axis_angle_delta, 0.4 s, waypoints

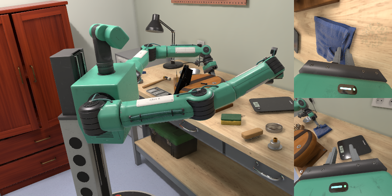R 763 208 1031, 4 86 -50, 100 -5 0, 40. L 523 663 855, 26 -42 -87, -45 74 -50, 14. Camera 521 -1220 1536, -22 90 -38, 98 19 -11

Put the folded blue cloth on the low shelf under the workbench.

right position: 0.0 0.0 0.0
left position: -0.6 1.2 0.8; rotation: 0.67 0.74 0.02 1.5; gripper: 4.2
